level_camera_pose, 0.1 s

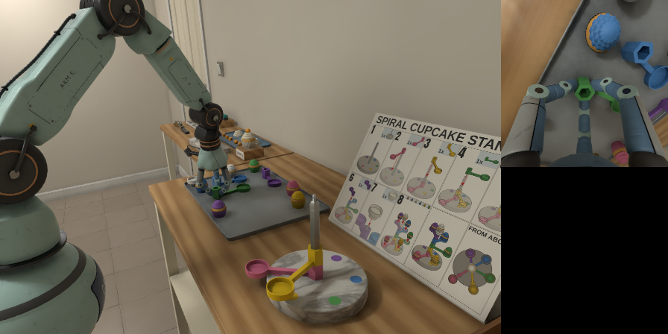R -140 432 1035, -1 98 17, 86 -8 50, 22, tips 0 -21 146, 17 10 146, -15 8 146. Base. Camera 1344, -3 33 94, 100 8 0
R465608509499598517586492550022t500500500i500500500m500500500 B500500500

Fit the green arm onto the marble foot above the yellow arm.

R466601507500598517588492547008t500508497i489494495m511494494
